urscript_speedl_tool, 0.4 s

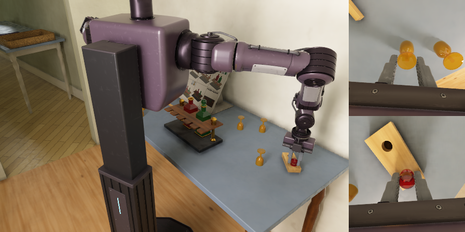R 484 740 910, 0 100 0, 85 0 -52, 25. L -216 702 1485, 0 100 -1, -6 -1 -100, 33. Base. Camera 780, -1 49 87, 100 3 0

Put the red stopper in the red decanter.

speedl(in_tool([0.015, -0.061, -0.088, 0.00, 0.00, 0.00]), a=5) # right
rq_move(255) # right
speedl(in_tool([0.000, 0.000, 0.000, 0.00, 0.00, 0.00]), a=5) # left
rq_move(254) # left
set_base([0.000, 0.000, 0.000])
